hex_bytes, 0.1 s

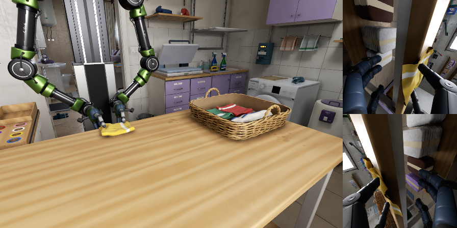R -349 411 819, 60 52 -61, -28 85 45, 78, tips 0 -48 146, 12 47 147, -12 47 147. L -263 410 873, 31 52 -80, 28 -85 -45, 78, tips 0 48 146, 12 -47 146, -12 -47 146. Base. Camera 1263, 0 36 93, 100 0 0

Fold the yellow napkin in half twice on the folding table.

8037D97EC8008008006AD8008008008008008008008008007F98267EB80080080080A800800800800800800800800800800800800
